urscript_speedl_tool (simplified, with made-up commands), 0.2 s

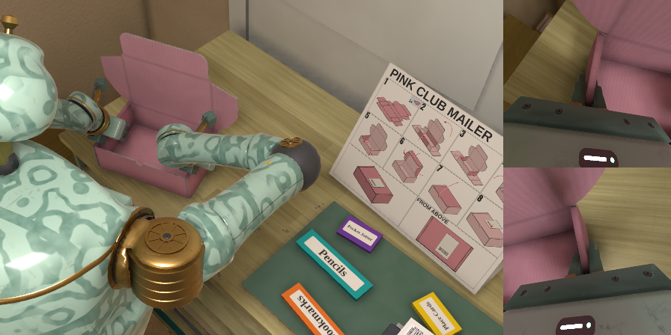R -104 1086 907, 24 82 52, 91 0 -41, 9. L -325 1090 999, 21 83 51, 92 1 -40, 9. Base. Camera 1118, 0 78 63, 100 0 0

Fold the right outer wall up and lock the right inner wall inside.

right: speedl(in_tool([-0.010, 0.002, 0.004, 0.00, 0.00, -0.04]), a=5)
right: rq_move(255)
left: speedl(in_tool([0.000, 0.000, 0.000, 0.00, 0.00, 0.00]), a=5)
left: rq_move(255)
set_base([0.000, 0.000, 0.00])
